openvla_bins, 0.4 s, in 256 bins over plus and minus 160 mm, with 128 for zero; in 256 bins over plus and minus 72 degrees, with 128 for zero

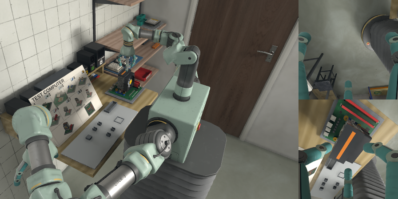R -149 -218 1575, -12 79 60, 91 33 -25, 67, tips 0 -43 146, 35 20 146, -35 20 146. L -337 244 783, -11 79 60, 9 -59 80, 142, tips 0 82 147, 71 -41 147, -71 -41 147. Base. Camera 1011, 12 -79 -60

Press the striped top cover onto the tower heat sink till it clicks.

147 111 106 128 128 128 109 128 129 128 127 127 128 129 128 128 128 128 128 128 128 128 255 128 128 128 128 128 128 128 128 128 128 128 128
